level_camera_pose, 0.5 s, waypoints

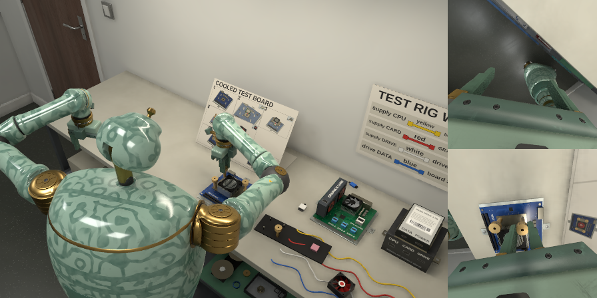R -12 1036 1123, 0 100 0, 54 0 84, 22. L -495 918 1104, 0 100 0, 96 0 -27, 110. Base. Camera 1981, -1 64 77, 100 2 0
R497759531500600500554500584022 L376729526500600500596500473110 B500500500

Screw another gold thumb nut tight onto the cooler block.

R497760531500600500555500583016
